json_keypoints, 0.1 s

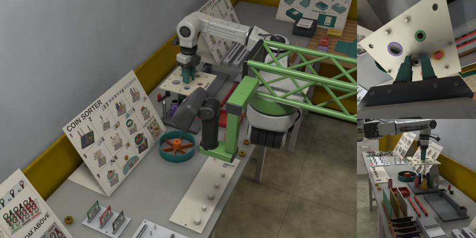R 745 -304 219, -1 0 -100, -28 -96 0, 24. Base. Camera 148 942 1098, 36 -70 -62, -89 -45 -1
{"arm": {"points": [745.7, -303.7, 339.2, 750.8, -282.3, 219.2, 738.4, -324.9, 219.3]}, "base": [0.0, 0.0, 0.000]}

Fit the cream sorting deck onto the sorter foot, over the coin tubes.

{"arm": {"points": [756.7, -312.3, 335.9, 760.8, -296.0, 215.8, 751.2, -329.1, 215.9]}}
